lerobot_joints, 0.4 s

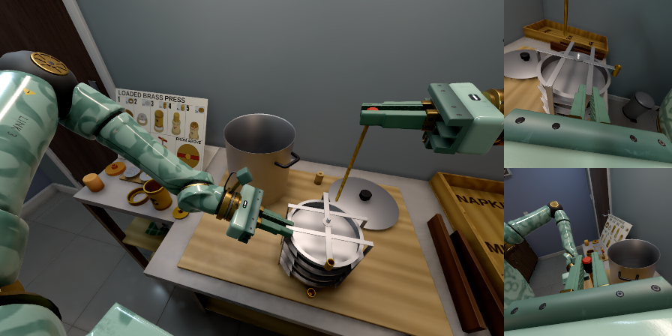R joints 99 51 -84 109 -36 40 -71, 452 -31 1268, 2 98 -18, 100 -2 1, 14. L joints -67 139 33 125 -92 -28 1, 375 46 1020, 15 -93 -34, -99 -17 1, 9. Torso joints 370. Base. Camera 132 31 1413, 68 27 -68, 37 -93 0
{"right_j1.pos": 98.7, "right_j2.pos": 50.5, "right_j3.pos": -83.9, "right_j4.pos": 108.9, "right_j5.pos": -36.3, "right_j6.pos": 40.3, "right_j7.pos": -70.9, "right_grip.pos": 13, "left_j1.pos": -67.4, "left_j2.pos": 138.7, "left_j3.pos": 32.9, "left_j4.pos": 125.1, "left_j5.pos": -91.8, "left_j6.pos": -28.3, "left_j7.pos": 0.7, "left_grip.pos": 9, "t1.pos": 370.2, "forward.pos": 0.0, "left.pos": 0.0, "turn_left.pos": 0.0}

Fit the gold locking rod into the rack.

{"right_j1.pos": 94.6, "right_j2.pos": 58.3, "right_j3.pos": -79.6, "right_j4.pos": 123.5, "right_j5.pos": -35.1, "right_j6.pos": 44.6, "right_j7.pos": -74.2, "right_grip.pos": 0, "left_j1.pos": -67.6, "left_j2.pos": 138.7, "left_j3.pos": 33.0, "left_j4.pos": 125.0, "left_j5.pos": -91.6, "left_j6.pos": -28.3, "left_j7.pos": 0.7, "left_grip.pos": 0, "t1.pos": 370.1, "forward.pos": 0.0, "left.pos": 0.0, "turn_left.pos": 0.0}
